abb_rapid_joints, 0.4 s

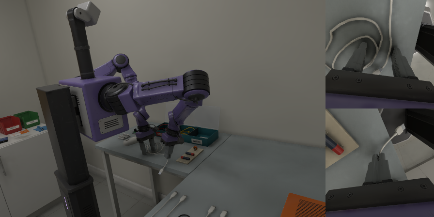R joints 111 59 36 130 79 56 139, 304 -189 38, -20 24 -95, -97 8 22, 2. L joints 118 -10 40 117 87 29 17, 303 -22 15, 0 -11 -99, -100 -3 0, 54. Torso joints 761. Base. Camera -336 -1012 573, 60 76 -26, 76 -64 -12
T_ROB_R: MoveAbsJ [110.8,59.4,35.5,130.4,78.8,56.2,139.5], vmax, fine, tool0;
T_ROB_R: g_MoveTo 2.3;
T_ROB_L: MoveAbsJ [117.7,-10.2,40.0,116.7,86.6,29.2,17.4], vmax, fine, tool0;
T_ROB_L: g_MoveTo 54.2;
Set_torso [760.7];
Set_base [0.0,0.0,0.0];

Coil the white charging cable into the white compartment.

T_ROB_R: g_MoveTo 0.0;
T_ROB_L: MoveAbsJ [117.5,-10.3,39.9,116.6,86.4,29.1,17.7], vmax, fine, tool0;
T_ROB_L: g_MoveTo 14.2;
Set_base [0.1,0.0,0.0];
